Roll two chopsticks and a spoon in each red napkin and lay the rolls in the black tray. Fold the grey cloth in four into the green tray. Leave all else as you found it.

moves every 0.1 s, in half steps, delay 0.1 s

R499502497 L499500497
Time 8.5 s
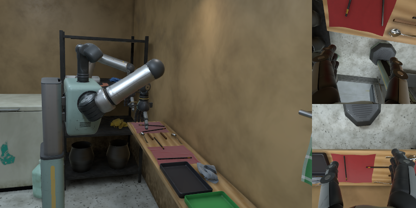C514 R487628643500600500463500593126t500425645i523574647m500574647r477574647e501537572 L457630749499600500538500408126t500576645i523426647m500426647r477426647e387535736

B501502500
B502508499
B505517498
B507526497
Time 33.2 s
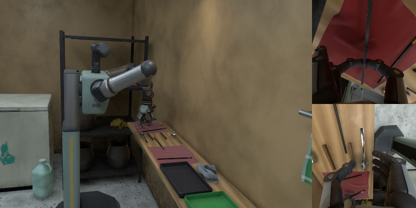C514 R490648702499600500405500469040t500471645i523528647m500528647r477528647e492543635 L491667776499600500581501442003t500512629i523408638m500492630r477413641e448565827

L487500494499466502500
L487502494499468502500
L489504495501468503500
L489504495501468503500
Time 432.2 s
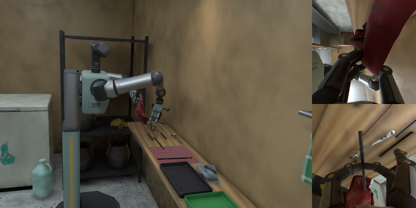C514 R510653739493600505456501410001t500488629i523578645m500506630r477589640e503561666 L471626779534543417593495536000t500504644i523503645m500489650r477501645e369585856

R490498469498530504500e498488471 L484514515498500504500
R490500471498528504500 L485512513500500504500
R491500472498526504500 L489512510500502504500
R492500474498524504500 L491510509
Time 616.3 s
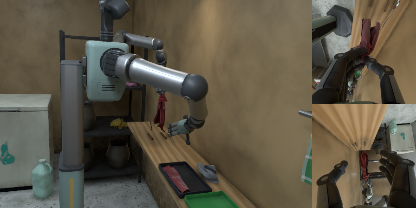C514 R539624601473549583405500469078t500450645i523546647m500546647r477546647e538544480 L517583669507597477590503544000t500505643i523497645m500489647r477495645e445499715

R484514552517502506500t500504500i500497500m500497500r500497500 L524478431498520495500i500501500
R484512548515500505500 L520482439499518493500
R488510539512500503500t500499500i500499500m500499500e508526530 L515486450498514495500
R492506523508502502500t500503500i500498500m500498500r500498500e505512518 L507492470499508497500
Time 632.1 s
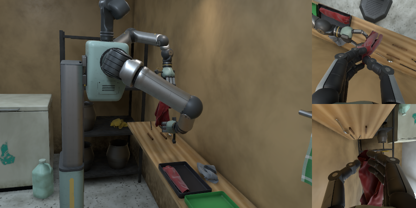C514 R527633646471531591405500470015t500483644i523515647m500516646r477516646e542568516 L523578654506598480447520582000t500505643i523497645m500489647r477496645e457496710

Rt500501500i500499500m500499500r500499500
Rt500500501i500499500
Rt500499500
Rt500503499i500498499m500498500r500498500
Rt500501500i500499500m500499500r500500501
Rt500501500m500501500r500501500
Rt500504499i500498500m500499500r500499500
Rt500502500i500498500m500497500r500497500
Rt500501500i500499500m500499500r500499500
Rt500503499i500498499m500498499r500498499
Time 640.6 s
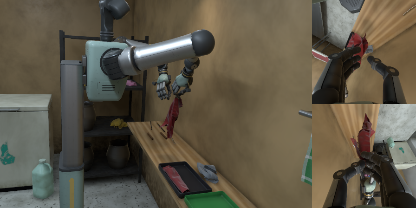C514 R538573616482582555405500469000t500494643i523502645m500510646r477504645e543503501 L522588658516587453569525568016t500518645i523484647m500484647r477484647e440510720

Lt500503500i500497500
hold
Lt500502500i500497500m500497500r500498500
Lt500503500i500497500m500497500r500497500
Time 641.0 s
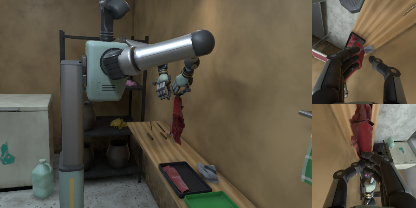C514 R538573616482582555405500469000t500494643i523502645m500510646r477504645e543503501 L522588658516587453569525568022t500521645i523481647m500481647r477481647e440510720

Lm500497500r500497500
hold
hold
hold
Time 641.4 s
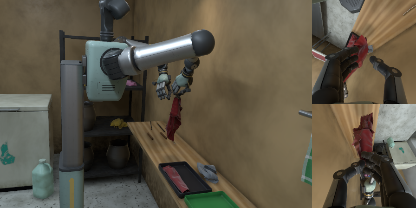C514 R538573616482582555405500469000t500494643i523502645m500510646r477504645e543503501 L522588658516587453569525568028t500523645i523478647m500478647r477478647e440510720

Lt500503500i500497500m500497500r500497500
hold
hold
hold
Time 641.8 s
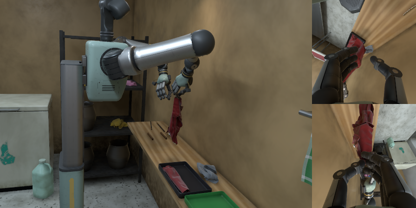C514 R538573616482582555405500469000t500494643i523502645m500510646r477504645e543503501 L522588658516587453569525568032t500526645i523476647m500476647r477476647e440510720

Lt500503500i500498500m500498500r500498500
Lt500504500i500497500m500497500r500497500
hold
hold
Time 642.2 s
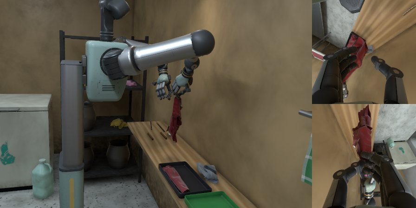C514 R538573616482582555405500469000t500494643i523502645m500510646r477504645e543503501 L522588658516587453569525568038t500528645i523473647m500473647r477473647e440510720

hold
hold
L497502501499502497500t500501500i500498500m500498500r500498500
L495506506498506495500
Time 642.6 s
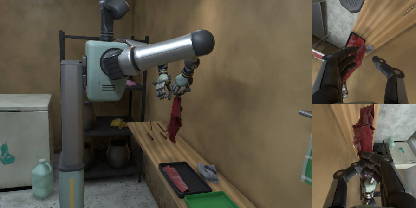C514 R538573616482582555405500469000t500494643i523502645m500510646r477504645e543503501 L522588658516587453569525568040t500530645i523473647m500472647r477472647e440510720

R496502498 L494510513494512490500t500502500i500497500m500498500r500497500
L492512521492518485500
L490518526489522481500t500503500i500498500m500498500r500498500
L490522526486524478500
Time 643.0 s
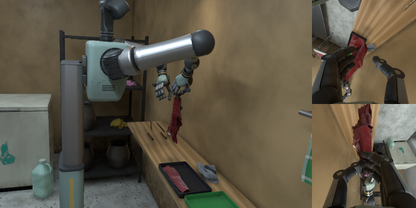C514 R538573616482582555405500469000t500494643i523502645m500510646r477504645e543503501 L521590661517583448576522561043t500531645i523470647m500470647r477470647e436514721

L489524524485522475500t500503500i500498500m500497500r500498500e463542507
L491526518484518477500i500498500
R496498503496500498500 L495534511482516478500
R493492514491500496500e500474538 L498544504481512480500
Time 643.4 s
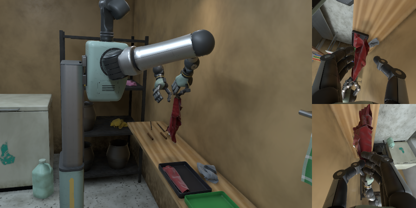C514 R538573616482582555405500469000t500494643i523502645m500510646r477504645e543502502 L519595667522572434589513543049t500534645i523468647m500468647r477468647e428523722

R490486526486500496500e499460555 L500560500478510481500e501534503
R487484532485500495500 L501572503476508480500
R487482536483500494500 L500582504475506482500
R487480538481500493500 L503584504475504482500
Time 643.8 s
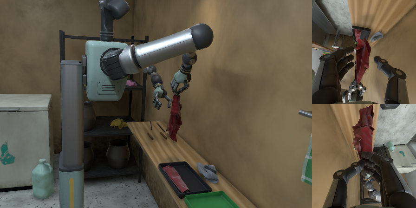C514 R536571621485587547405500469000t500494643i523502645m500510646r477504645e543496511 L519607667525558422593507535049t500534645i523467647m500467647r477468647e430529723

R486480535481500493500 L500582500477504483500
R487484532483500494500 L500570500481502484500
R490488522488500497500 L499548497487500490500
L500520496494500495500
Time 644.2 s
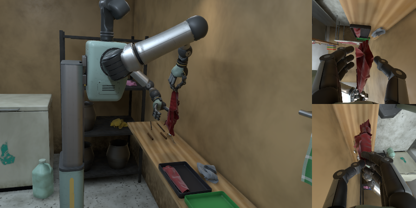C514 R534567629489593535405500469000t500494643i523502645m500510646r477504645e540488528 L520624668528540413595501531050t500534645i523467647m500467647r477468647e437539722

L500502496
hold
hold
hold
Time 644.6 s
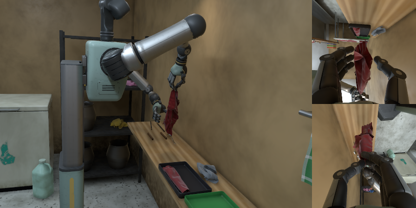C514 R533566630489594533405500469000t500494643i523502645m500510646r477504645e539487531 L520626667529537412595499531050t500534645i523467647m500467647r477468647e439541721

hold
hold
hold
hold
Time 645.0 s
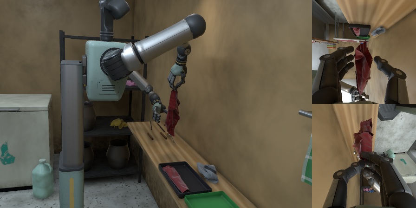C514 R533566631489594533405500469000t500494643i523502645m500510646r477504645e539487531 L520626667529537412595500531050t500534645i523467647m500467647r477468647e439541721

hold
hold
hold
hold
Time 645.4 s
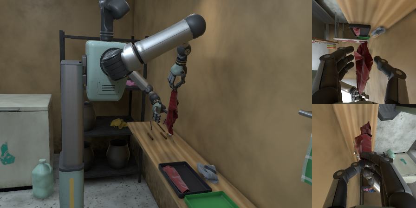C514 R533566631489594533405500469000t500494643i523502645m500510646r477504645e539487531 L520626667529537412595500531050t500534645i523467647m500467647r477468647e439541721

hold
hold
hold
hold
